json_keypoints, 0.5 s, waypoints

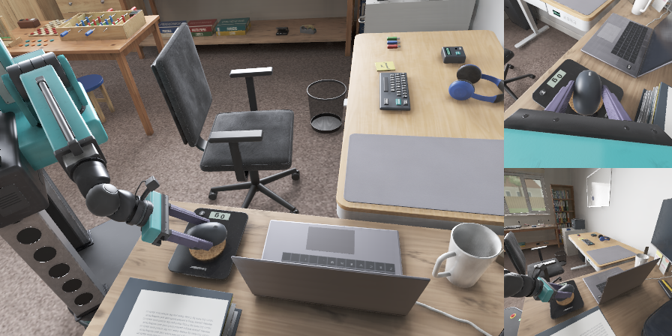R 259 -594 46, 66 -24 -71, -34 -94 0, 67. Camera 148 -1215 774, 31 69 -66, 85 -50 -13
{"arm": {"points": [179.9, -565.4, 131.0, 274.0, -552.8, 45.8, 244.8, -634.5, 45.6]}}

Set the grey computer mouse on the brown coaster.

{"arm": {"points": [177.6, -566.1, 120.9, 269.6, -558.0, 35.2, 243.7, -630.4, 35.1]}}
